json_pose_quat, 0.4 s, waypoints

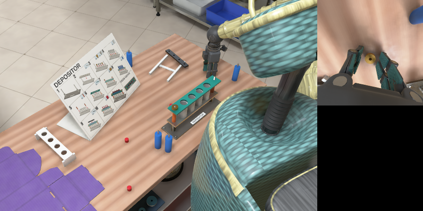R 780 -382 21, 0 -1 -100, -96 27 0, 46. Base. Camera -257 457 1106, 62 -32 -72, -45 -90 2
{"arm": {"position": [0.780, -0.382, 0.021], "rotation": [0.000, 0.606, -0.796, 0.003], "gripper": 0.046}, "base": [0.000, 0.000, 0.000]}

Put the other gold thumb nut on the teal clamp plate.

{"arm": {"gripper": 0.008}}
